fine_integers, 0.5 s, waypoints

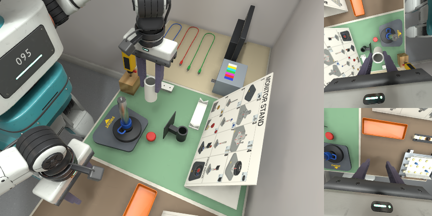R 380 -200 178, 0 0 -100, -8 -100 0, 62. L 453 119 293, 0 0 -100, -99 11 0, 39. Base. Camera 607 -271 770, -16 55 -82, 94 33 4
38008,-19964,17777,31388,-1196,64,6168,45258,11875,29345,-20989,23356,-49,3934,0,0,0

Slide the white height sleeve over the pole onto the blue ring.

38014,-19957,17805,31393,-1198,74,6167,39424,7738,31819,-21202,23234,-21,2935,-5,0,0
